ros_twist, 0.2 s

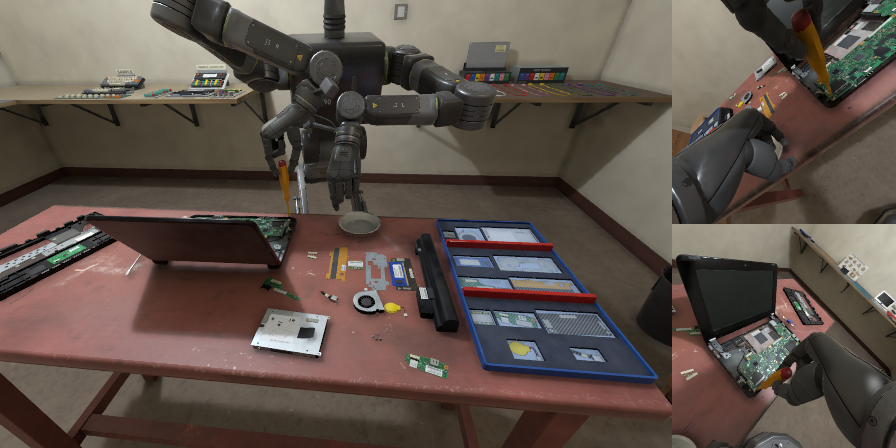R 456 -187 143, 11 -5 -99, 13 -99 6, 8, tips 15 30 124, 15 61 126, 7 45 63, -10 43 56, -22 41 51. L 450 -63 43, 0 0 -100, -94 33 0, 9, tips 15 -30 125, 15 -64 126, 6 -43 75, -10 -40 66, -21 -39 60. Base. Camera 1098 -164 399, -83 12 -54, 16 99 -2

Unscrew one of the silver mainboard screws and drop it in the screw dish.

right_twist: {linear: {x: 0.001, y: -0.002, z: -0.001}, angular: {x: 0.00, y: 0.00, z: 0.00}}
right_gripper: {position: 0.000}
right_thumb: {thumb_x: 0.000, thumb_y: 0.000, thumb_z: 0.000}
right_index: {index_x: 0.000, index_y: 0.000, index_z: 0.000}
right_middle: {middle_x: 0.000, middle_y: 0.000, middle_z: 0.000}
right_ring: {ring_x: 0.000, ring_y: 0.000, ring_z: 0.000}
right_little: {little_x: 0.000, little_y: 0.000, little_z: 0.000}
left_twist: {linear: {x: 0.000, y: 0.000, z: 0.000}, angular: {x: 0.00, y: 0.00, z: 0.00}}
left_gripper: {position: 0.009}
left_thumb: {thumb_x: 0.000, thumb_y: 0.000, thumb_z: 0.000}
left_index: {index_x: 0.000, index_y: 0.000, index_z: 0.000}
left_middle: {middle_x: 0.000, middle_y: 0.000, middle_z: 0.000}
left_ring: {ring_x: 0.000, ring_y: 0.000, ring_z: 0.000}
left_little: {little_x: 0.000, little_y: 0.000, little_z: 0.000}
cmd_vel: {linear: {x: 0.000, y: 0.000}, angular: {z: 0.00}}
